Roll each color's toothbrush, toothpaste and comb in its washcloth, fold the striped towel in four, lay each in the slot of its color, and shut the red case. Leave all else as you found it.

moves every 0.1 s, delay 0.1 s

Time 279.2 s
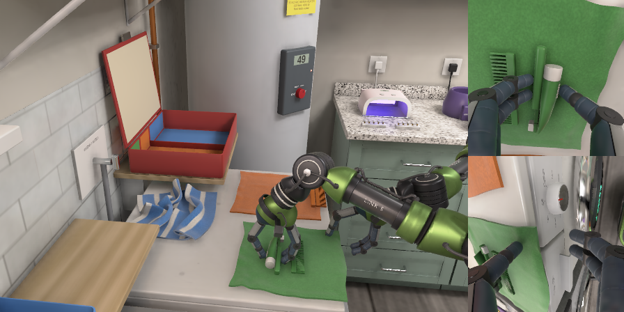C525 R569655466448585507584553488062t500460646i512539647m488539647e680599512 L522649444500600500401500514033t500525645i512476647m488475646e611604394

Lt500498500i500502500
Lt500496499i500503499m500503499
Lt500495499i500503499m500503499
Lt500495499i500504499m500504499
hold
Li500504499
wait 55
L501498499
L501497499
L501495499
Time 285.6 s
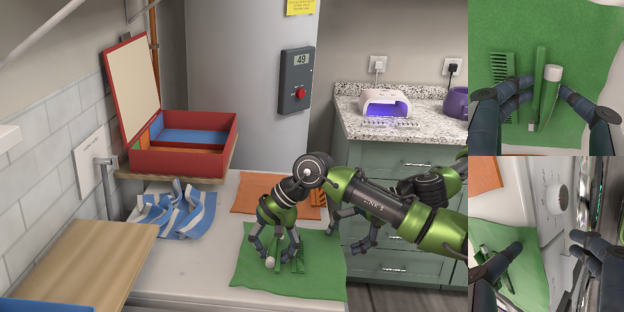C525 R569655466448585507584553488062t500460646i512539647m488539647e680599512 L522649444500600500401500514030t500524645i512477646m488476646e611604394

L501495499
L502494500
L502494500
L503494500
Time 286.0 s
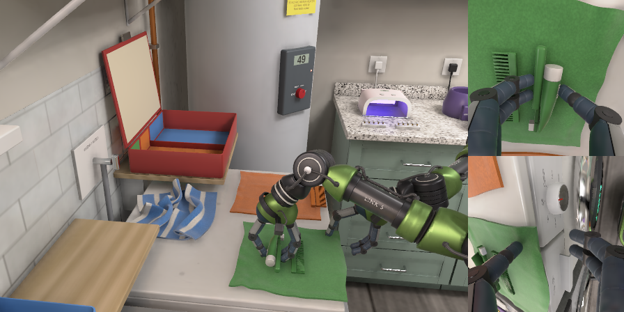C525 R569655466448585507584553488062t500460646i512539647m488539647e680599512 L522647444500600500401500514030t500524645i512477646m488476646e611604394

L503494499
hold
Lt500495499
hold
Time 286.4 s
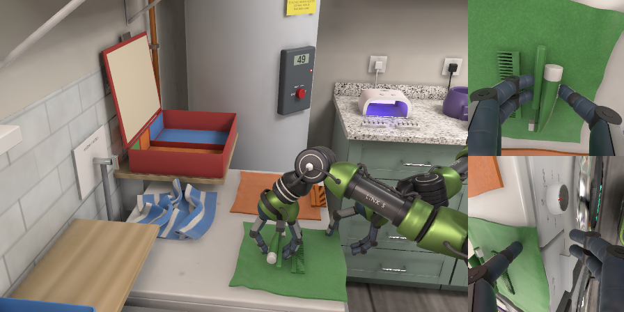C525 R569655466448585507584553488062t500460646i512539647m488539647e680599512 L523645444499600500401499514030t500524645i512477646m488476646e611604394

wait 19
Lt500495498
hold
hold
hold
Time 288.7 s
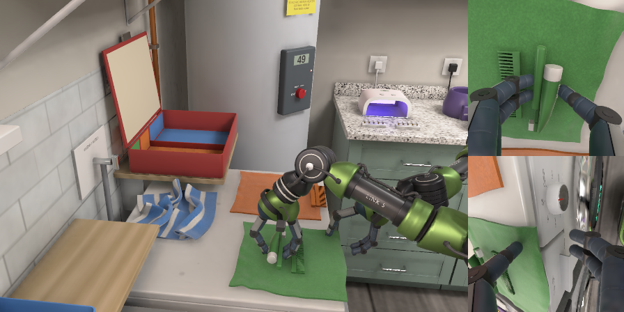C525 R569655466448585507584553488062t500460646i512539647m488539647e680599512 L523645444500600500401500514030t500523645i512477646m488476646e611604394

hold
hold
hold
hold
hold
Lt500496499
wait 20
L505498499500499500500
L509498498
L513498497500499500500
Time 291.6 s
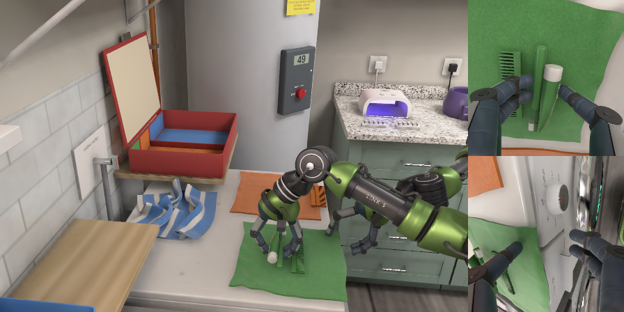C525 R569655466448585507584553488062t500460646i512539647m488539647e680599512 L524645444500600500401500513030t500523645i512477646m488476646e612604393

L513499497500499500500
L513499497500498500500
L512500497
L513500497500498500500
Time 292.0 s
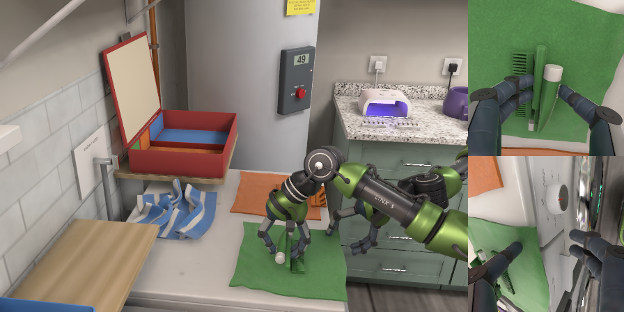C525 R569655466448585507584553488062t500460646i512539647m488539647e680599512 L528645443500600500401500511030t500523645i512477646m488476646e615605392

L514500498
L514499498500498500500
L514499498
L512500497500498500500
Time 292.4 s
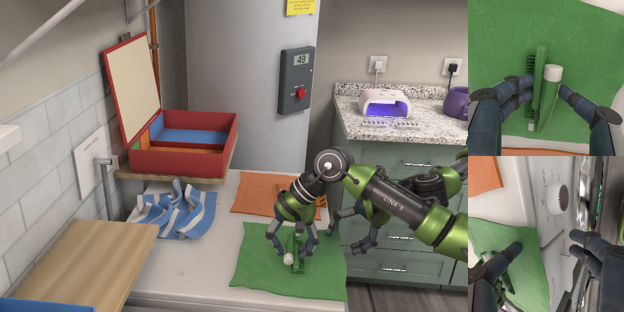C525 R569655466448585507584553488062t500460646i512539647m488539647e680599512 L533645442500600500400500509030t500523645i512477646m488476646e619606390

L510501498
hold
L504502499
L503503499
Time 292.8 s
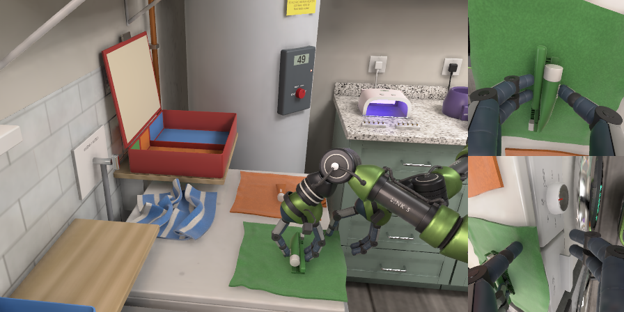C525 R569655466448585507584553488062t500460646i512539647m488539647e680599511 L535646442499600500400499508030t500523645i512477646m488476646e620606389

L502504499
hold
L501500500
hold
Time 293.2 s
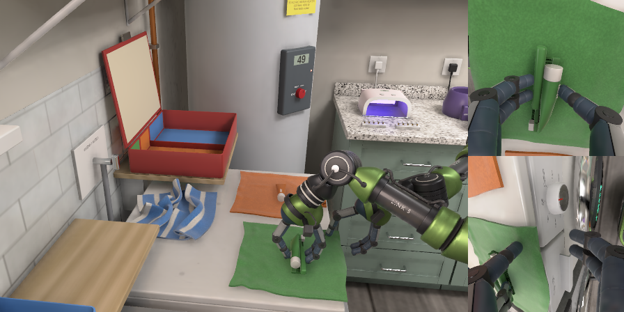C525 R569655466448585507584553488062t500460646i512539647m488539647e680599511 L536647442500600500400500508030t500523645i512477646m488476646e621606389

hold
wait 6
Lt500492498i500507499m500507499
hold
Lt500497499i500502499m500502499
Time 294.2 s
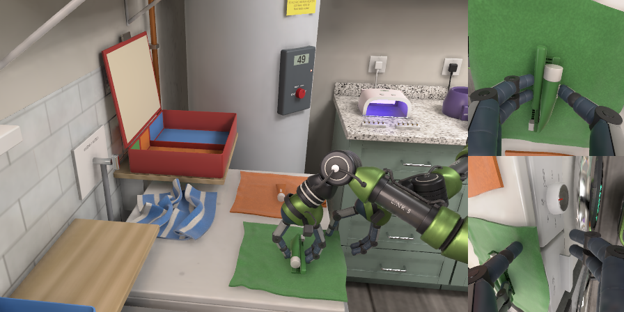C525 R569655466448585507584553488062t500460646i512539647m488539647e680599511 L536647442500600500400500508029t500523645i512477647m488476646e621606389

L501500499t500501500i500499500m500499500
Lt500502500i500498500m500498500
Lt500503500i500497500m500497500
Lt500503500i500497500m500497500
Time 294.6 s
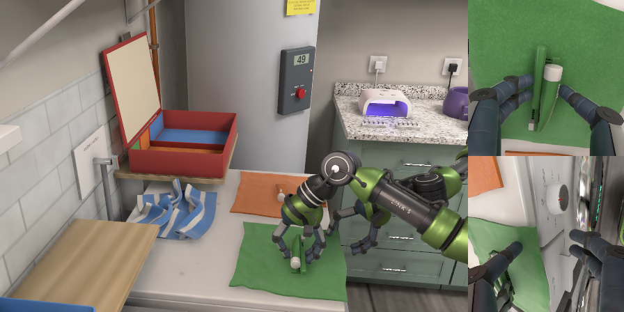C525 R569655466448585507584553488062t500460646i512539647m488539647e680599511 L536647442500600500400500508034t500525645i512475647m488474647e621606389

L501499500
Lt500503500i500498500
Lt500504501i500496500m500497500
Lt500504501
hold
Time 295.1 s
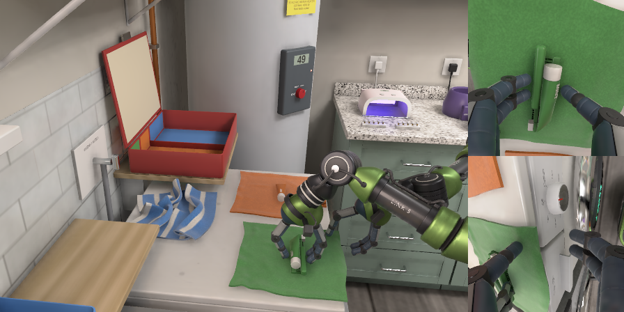C525 R569655466448585507584553488062t500460646i512539647m488539647e680599511 L536647442500600500400500508042t500530645i512471647m488471647e621606389

hold
L501498499t500503500i500497500m500497500
L501496499t500503500m500497500
L501493499t500504500i500497500m500496500
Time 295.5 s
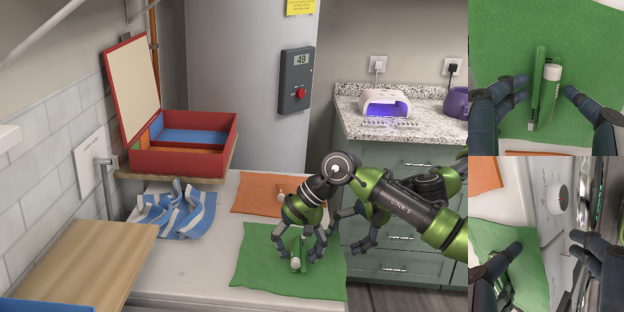C525 R569655466448585507584553488062t500460646i512539647m488539647e680599511 L536647442500600500400500508048t500533646i512468647m488468647e621606389

L501489499t500504500i500496500m500496500
L501485498t500504500m500496500
L502483495501501501500t500504500i500496500m500496500
L504483490501501502500t500503500i500496500m500496500
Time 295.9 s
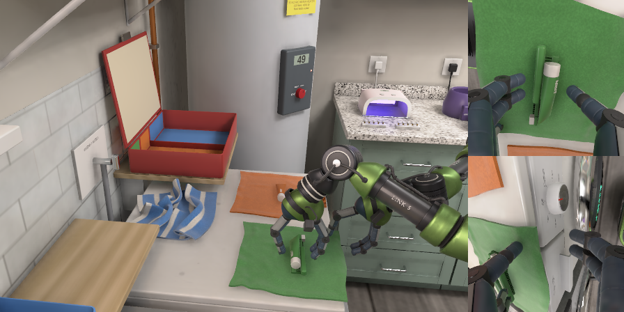C525 R569655466448585507584553488062t500460646i512539647m488539647e680599511 L536642441499600500400499508057t500538646i512464647m488464647e620606389

L507483485501501504500t500503500
L509483481500501506500
L507488485500501505500
hold
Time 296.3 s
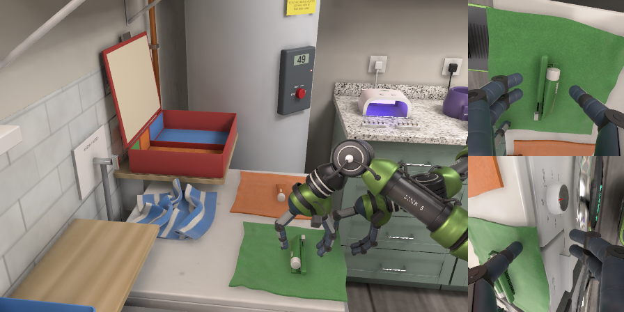C525 R569655466448585507584553488062t500460646i512539647m488539647e680599512 L538637436494600501401493510062t500540646i512461647m488461646e625607385

hold
R500500500
hold
L503500499500500501500
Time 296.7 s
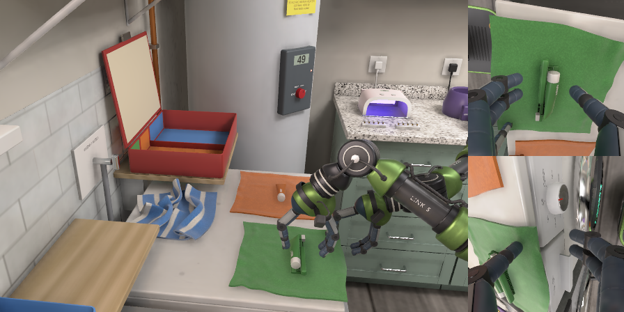C525 R569655466448585507584553488062t500460646i512539647m488539647e680599511 L538636435493600501401493510062t500541646i512461647m488461646e626607384

R501499499 L511503493501501505500
R501498499 L521506486501502510500
R502497499 L527509481501502513500
R502497498 L528509481501502514500
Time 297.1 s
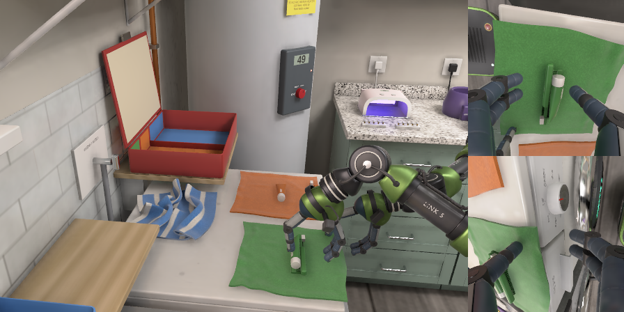C525 R569654466448585507584553488062t500460646i512539647m488539647e680599512 L543638432484599502402484511062t500541646i512461647m488461646e635608378

L526510482502501513500
R501498498 L524510484502501513500
R500499498 L522510487502501512500
R500499498 L520510489501501511500
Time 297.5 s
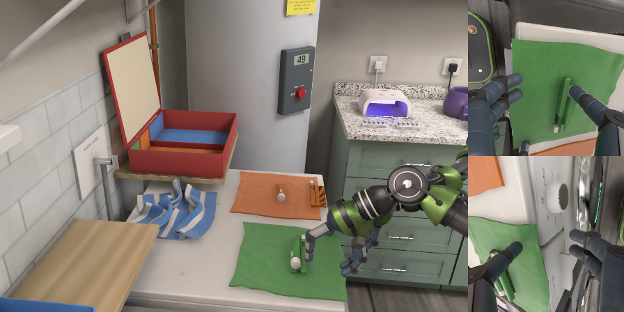C525 R569654465448585507584553488062t500460646i512539647m488539647e679599512 L551641426469595504406468512062t500541646i512461647m488461646e649606365

R501499497 L519511491501501510500
R501499497 L518512492501501510500
R501499496 L518513492502500509500
R501500496 L517514493502500509500
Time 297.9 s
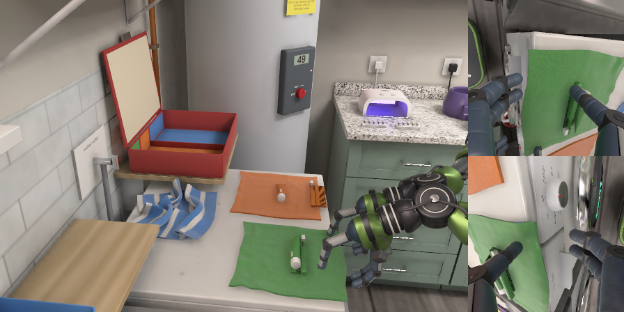C525 R569654464447585507584553488062t500460646i512539647m488539647e679600512 L557645423457590506411457512062t500541646i512461647m488461646e656603355

R501500496 L515514494501500508500
R500500497 L513513495501500508500
R500500497 L510512496501500506500
L508511497501500504500
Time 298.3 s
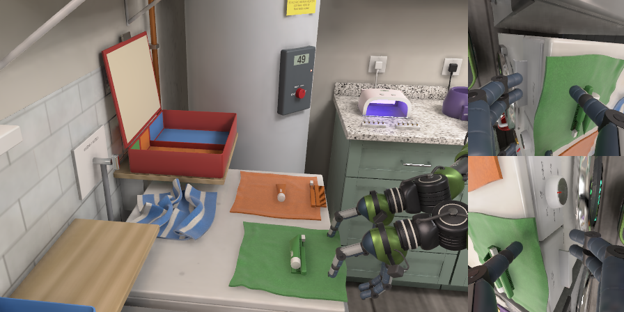C525 R569654463447585507584553488062t500460646i512539647m488539647e678600512 L562650421449586507415449512062t500541646i512461647m488461646e658600348

L505509499500500502500
R501501500 L504508500
R501502500 L502507500
R501503500 L501507500
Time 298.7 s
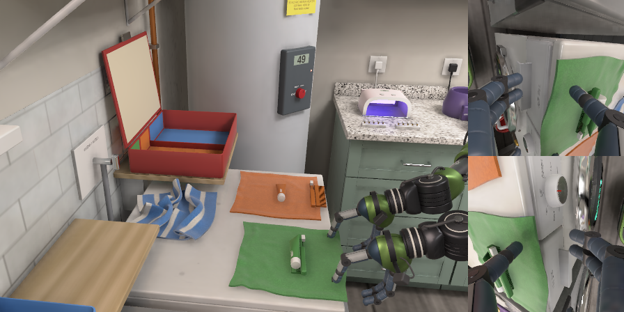C525 R569654463447585507584553488062t500460646i512539647m488539647e677600512 L563653421448585507416447512062t500541646i512461647m488461646e657600347

R501503500 L501506500
R501504500 L501505500
hold
hold
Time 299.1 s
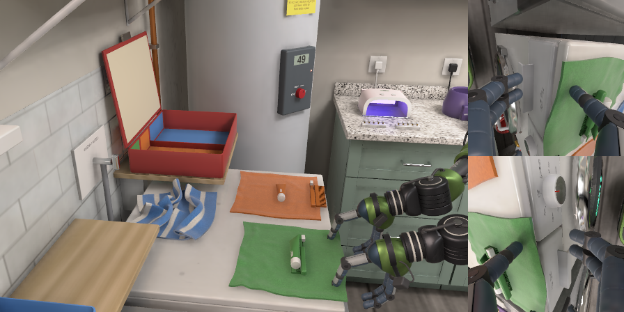C525 R569655463447585507584553488063t500459646i512539647m488539647e677600512 L563655421448585507416447512062t500541646i512461647m488461646e657600347

R500500500
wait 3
R499499500501500501500 L500500500500500501500
R498498500t500504500i500497500m500497500 Lt500496500i500503500m500503500
R498498500501500502500t500503500 L500499500500500502500t500497500
R498497500t500503500 L499498500t500497500
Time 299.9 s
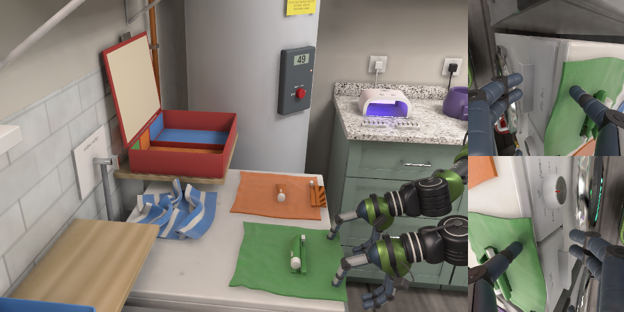C525 R569655463447584508584554489060t500461646i512538647m488538647e677600512 L563655421447584507416446512060t500539646i512462647m488462647e657600347

R498497500500500502500t500509498i500493499m500493499 L498498500500500502500t500491498i500507499m500507499
R498497500500500502500t500505500i500495500m500495500 L498497500501500502500t500495500i500505500m500505500
R498498500500500502500t500505500i500495500m500495500 L498497500t500495500i500505500m500505500
R498498500500500502500t500503500i500498500 L498498500500500502500i500502500m500502500
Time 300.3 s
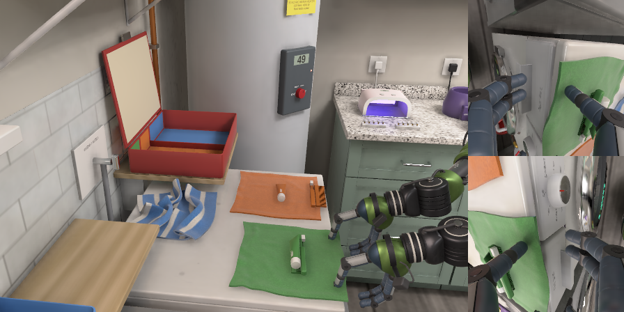C525 R568654463445583508582556489048t500468645i512532646m488532646e677600512 L562654421445583508418444511048t500533645i512468646m488468646e657600347

R498498500t500509498i500494499m500494499 L498498500500500502500t500492498i500506499m500506499
R498498500500500502500t500505500i500495500m500495500 L498499500500500502500t500495500i500505500m500504500
R498498500m500495500 L498498500500500502500m500504501
R498499500501500502500i500499500m500499500 L498498500500500502500t500497501i500504501m500503501
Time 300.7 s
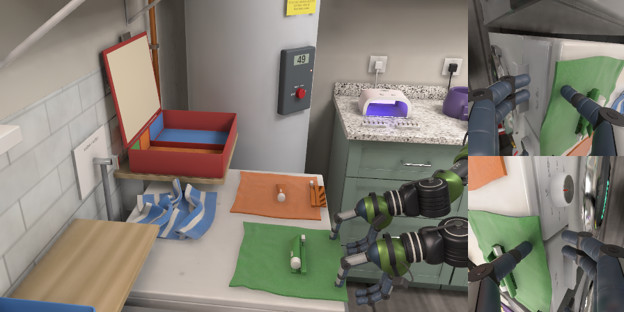C525 R567654463443582508581557489036t500474645i512527646m488527646e677600512 L561654421443582508419443511037t500527645i512473646m488472646e657600347

R498498501501500502500t500507498i500495499m500495499 L498498501i500504500m500504500
Rt500504500i500496500m500496500 L498498501501500502500t500497500i500502500
R498498501500500502500t500503501 L498498500t500492498i500506499m500507499
R498498500500500502500t500502501i500497501m500497501 L498498500500500502500t500495500i500505500m500505500
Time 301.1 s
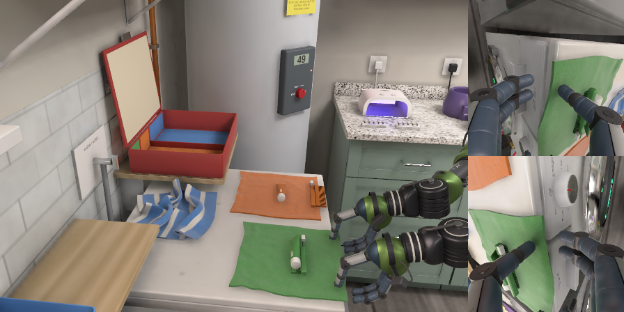C525 R566653463442581508580559489028t500478645i512523646m488523646e677600512 L561653421441581508420441511030t500524645i512476646m488476646e657600347

R498498500500500502500t500503501i500496501m500496501 L498498500500500502500m500504500
R498498500500500502500t500505500i500496500m500496500 Lt500500501i500501500m500501500
Ri500495500m500495500 L498498500500500502500t500494498i500505499m500505499
R498498500500500502500t500502499i500498499m500498499 L498498500500500502500t500496500i500504500m500504500
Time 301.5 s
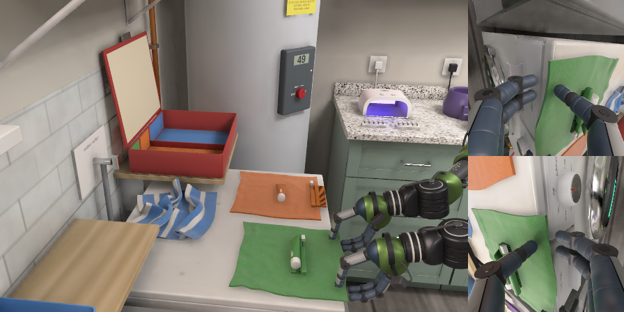C525 R565652463440579508579561489021t500482646i512520647m488519647e677600512 L560653421440579508421439511022t500519645i512481646m488481646e657600347

R498498500t500507497i500494498m500494498 L498498500
R498498500500500502500t500513495i500490497m500490497 L498498501501500502500t500498501i500503501m500503501
R498498501501500502500t500515494i500489496m500488496 L498498501t500497501i500504501m500504501
R499498501501500502500i500491497 L498498500500500502500t500496500i500505500m500504500
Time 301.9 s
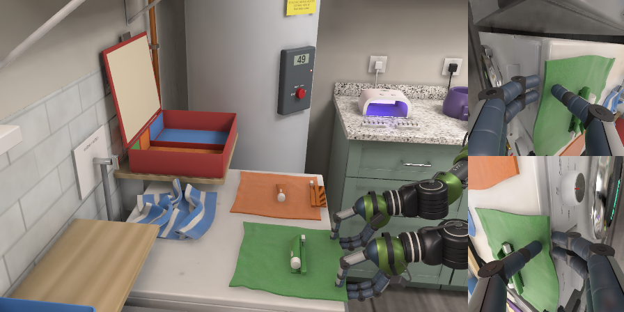C525 R565652463438578508577563489003t500492642i512512644m488511645e677601511 L559652421438578509423437511013t500515645i512485647m488485647e657600347

R499498500t500506498i500494498m500493498 L499498500500500502500t500495500i500506500m500506500
R499498500500500502500t500506498 L499498500500500502500t500495500i500506500m500506500
Ri500494499 Lt500495500i500505500m500505500
Rt500507497i500494498 Lt500495500i500501500m500506500
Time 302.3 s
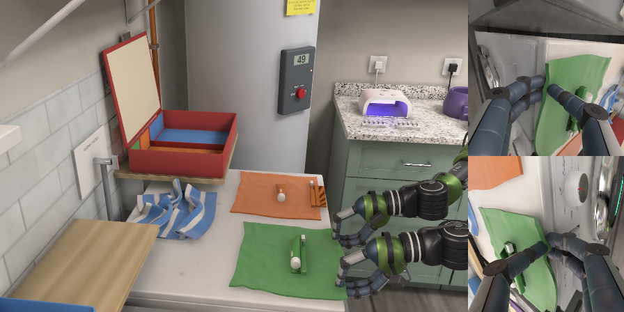C525 R564651463436577509576564490000t500494641i512509644m488508644e676601511 L558651421436577509424436511002t500509646i512490647m488491647e657600347

Ri500493498m500493498 Lt500495500i500501499m500501499
Rt500508497 Lt500494500
Lt500497499i500504499m500504499
Rm500493497 Lt500494496i500508497m500509497
Rt500509496i500493497m500492497 L500500500t500494496
Ri500492497
hold
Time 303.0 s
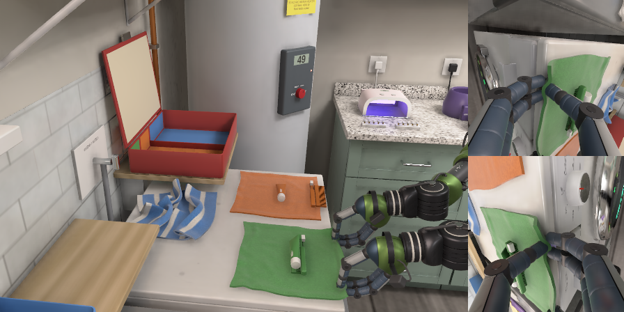C525 R564651463436576509576565490000t500494642i512508645m488508645e676601511 L558651421436577509424436511000t500507646i512491647m488491647e657600347

hold
hold
R499500500
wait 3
R499497501500500498500 L499497500500500499500
R499494501499500496500 L498494500500500497500
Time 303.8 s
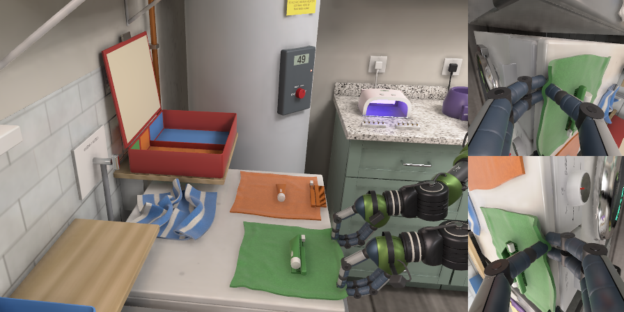C525 R564651463436576509576565490000t500494642i512508645m488508645e676601511 L558651421436577509424436511000t500507646i512491647m488491647e657600347

R498491501499500494500 L497491500499499495500
R499491500499500494500 L496490501499499494500
R498490500499500493500 L496489501499500493500
R497490501499500492500 L496490501499500492500t500492497i500507498m500508497
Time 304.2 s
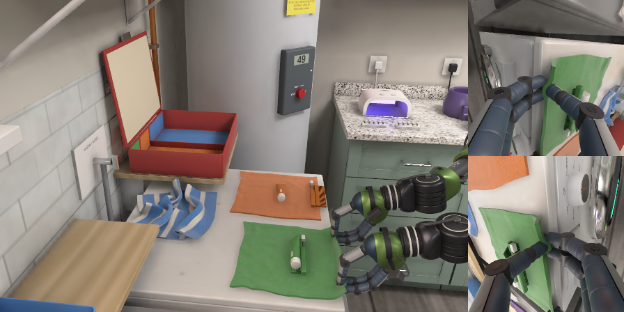C525 R563648464441581508580559489000t500494642i512508645m488508645e677601509 L558649422441580508420441511000t500507646i512491647m488492647e657600349

R496489501499501491500 L496489500499500491500m500509497
R495489501499500490500 L494488500499500491500t500491496i500508497
R493489501498500489500 L492488500499500489500t500490495i500509496m500510496
R491488501498500488500 L491487501498500488500t500489495
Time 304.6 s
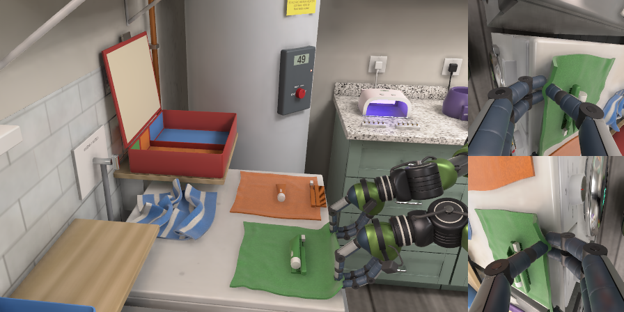C525 R562645464451587507586550488000t500494642i512508645m488508645e676602505 L556645422450586507414450511000t500507646i512492647m488492648e657602354

R489487501498500487500 L489487502498500487500t500488495i500510496m500511496
R488488501498500486500 L488488502498500487500t500488494m500512495
R487489502498500486500 L488489502498500486500t500487493i500511495
R487490502498500487500 L488490502498501486500t500486493m500513494
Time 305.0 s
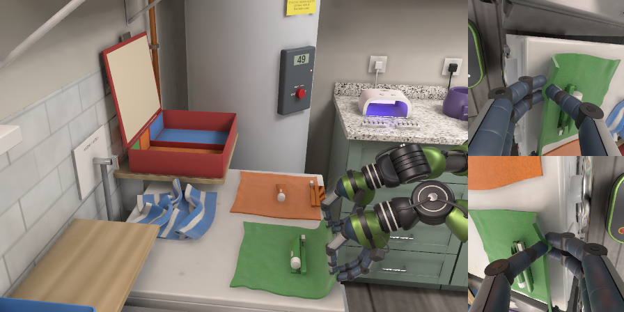C525 R558641464465594505593535487000t500495642i512508645m488508645e669605498 L552641422464593505408464512000t500506646i512492647m488493648e653605363

R488491502499499487500 L489491502498501486500i500512495
R489492502499499487500 L488492501498500487500t500485492i500513494m500514493
R489492501499500487500 L489492501498500487500t500484492
R488493501498500486500m500491496 L488493501498500487500i500514494m500515493
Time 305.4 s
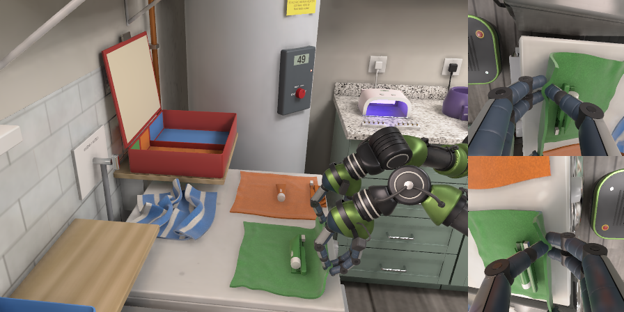C525 R554638465480598503597520487000t500495642i512508645m488508645e659607491 L548638423480598503403480513000t500506645i512492647m488493647e644607372

R488493502498500486500 L488493502498500487500
R488494502498500487500 L488494502498500487500
R488495502498500487500 L488494501498500487500
R488495502498500487500 L488495501498500487500
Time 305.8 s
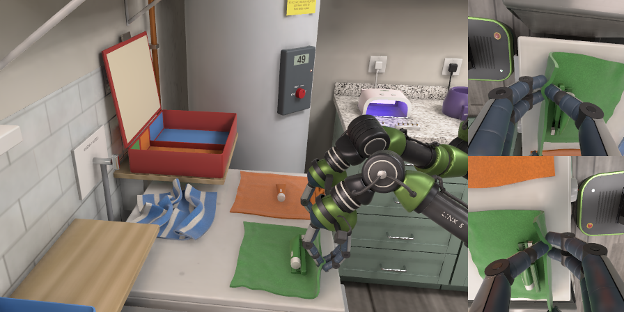C525 R550637465497600500599503487000t500495642i512508645m488508645e646608487 L544636424496600500401496514000t500505645i512492647m488493647e633608379

R488496502499500487500 L488496501498499487500t500484492
R489497502499500488500 L488498502498500487500
R489499501499500488500 L489499501499500488500
R489500502498500488500 L489499501499500488500
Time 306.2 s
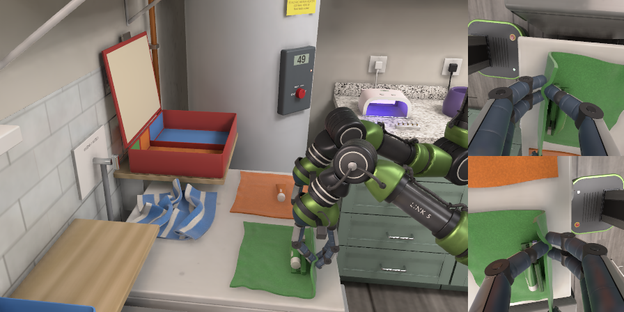C525 R546636466512599498598488487000t500495642i512508645m488508645e634607484 L540636424512599498402512513000t500505645i512492647m488493647e621607385

R489501501498500488500 L489500501499500488500
R489501502499501488500 L489501501498500488500
R489502501499500489500 L490503502498500489500
R490503502499500489500 L490503501498500489500
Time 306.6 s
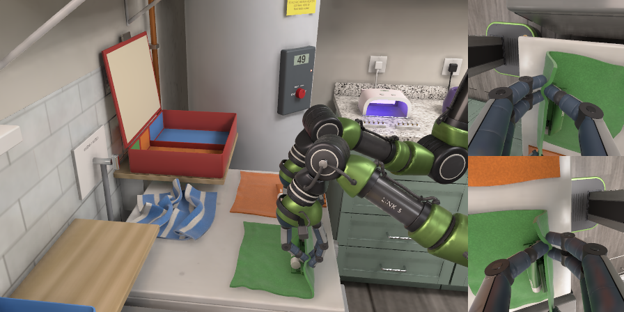C525 R542636466527596496595473487000t500495642i512508645m488508645e623604482 L536636424527596496405527513000t500505645i512492647m488493647e611604389

R490503501498500489500 L490503501499500490500
R491503502498500489500 L491503501499500490500
R492504501499500490500 L492504501499500490500
R493504501499500491500 L493504501498500490500
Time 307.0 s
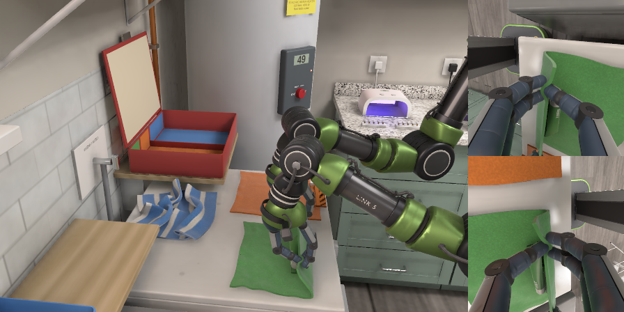C525 R539637467540592494591460488000t500495642i512508645m488508645e614601482 L533637425539592495409539513000t500505645i512492647m488493647e603601392

R493505501499500491500 L493505501498500490500
R493505501499500491500 L493505501499500491500
R494507501499500491500 L494506501499500491500
R495507501499500491500 L494506500499500491500
